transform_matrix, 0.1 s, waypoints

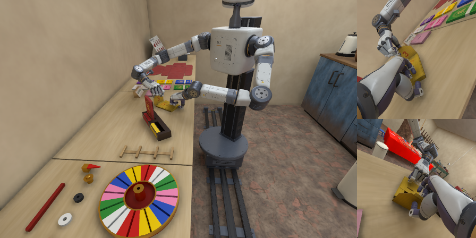R 552 -167 50, -7 33 -94, -20 92 34, 18, tips 17 23 107, 17 70 108, 6 44 74, -10 41 66, -21 39 60. L 501 -56 6, 5 -25 -97, -20 95 -25, 13, tips 18 -28 106, 17 -67 108, 7 -44 75, -9 -40 66, -21 -39 59. Base. Camera 1094 689 525, -53 -65 -54, -76 65 -4
right matrix: -0.976 -0.203 -0.073 0.552 -0.216 0.917 0.335 -0.167 -0.001 0.343 -0.939 0.050; gripper: 0.018; thumb: 0.017 0.023 0.107; index: 0.017 0.070 0.108; middle: 0.006 0.044 0.074; ring: -0.010 0.041 0.066; little: -0.021 0.039 0.060
left matrix: -0.977 -0.204 0.055 0.501 -0.212 0.945 -0.248 -0.056 -0.001 -0.254 -0.967 0.006; gripper: 0.013; thumb: 0.018 -0.028 0.106; index: 0.017 -0.067 0.108; middle: 0.007 -0.044 0.075; ring: -0.009 -0.040 0.066; little: -0.021 -0.039 0.059
base: 0.000 0.000 0.000

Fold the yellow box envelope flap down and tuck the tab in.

right matrix: -0.976 -0.181 -0.119 0.549 -0.216 0.825 0.522 -0.146 0.004 0.536 -0.845 0.062; thumb: 0.017 0.025 0.106; index: 0.017 0.071 0.108; middle: 0.006 0.043 0.074; ring: -0.010 0.040 0.066; little: -0.021 0.039 0.059
left matrix: -0.978 -0.204 0.050 0.501 -0.210 0.949 -0.236 -0.056 0.001 -0.242 -0.970 -0.003; gripper: 0.014; index: 0.016 -0.070 0.112
